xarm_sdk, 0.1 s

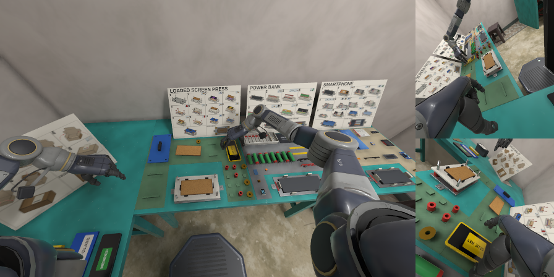R 574 -187 51, 0 1 -100, -5 100 1, 96, tips 15 -12 123, 23 105 125, 6 106 125, -10 40 66, -21 39 59. L 364 341 169, 0 -1 -100, -17 99 -1, 51, tips 15 -2 124, 15 -92 126, 6 -44 74, -10 -40 66, -21 -39 59. Base. Camera 111 -6 667, 65 -6 -76, -8 -100 0
right.set_servo_cartesian([574.4, -187.2, 51.0, 179.7, 0.0, -177.0])
right.set_gripper_position(850)
right.move_thumb(15.1, -12.0, 123.0)
right.move_index(23.3, 104.6, 124.7)
right.move_middle(6.1, 105.6, 125.4)
right.move_ring(-9.8, 40.0, 65.7)
right.move_little(-21.0, 39.2, 59.3)
left.set_servo_cartesian([363.5, 340.8, 168.8, -179.6, 0.2, -170.1])
left.set_gripper_position(450)
left.move_thumb(15.2, -1.9, 124.3)
left.move_index(15.2, -91.9, 125.7)
left.move_middle(6.3, -43.5, 74.4)
left.move_ring(-9.9, -39.9, 65.7)
left.move_little(-21.0, -39.4, 59.2)
base.move(0.0, 0.0, 0.0)

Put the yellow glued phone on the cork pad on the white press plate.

right.set_servo_cartesian([571.8, -187.4, 36.0, 179.7, 0.0, -177.0])
right.set_gripper_position(748)
right.move_thumb(15.1, -3.6, 125.0)
right.move_index(23.3, 99.7, 125.7)
right.move_middle(6.0, 97.5, 125.5)
right.move_ring(-9.9, 40.2, 65.1)
right.move_little(-21.4, 39.2, 58.6)
left.set_servo_cartesian([363.5, 340.7, 168.8, -179.6, 0.2, -170.1])
left.set_gripper_position(449)
left.move_thumb(14.9, -1.3, 124.3)
left.move_index(15.2, -91.8, 125.7)
left.move_middle(6.3, -43.6, 74.5)
left.move_ring(-9.9, -39.8, 65.3)
left.move_little(-21.6, -39.5, 58.6)
base.move(0.0, -0.1, 0.0)
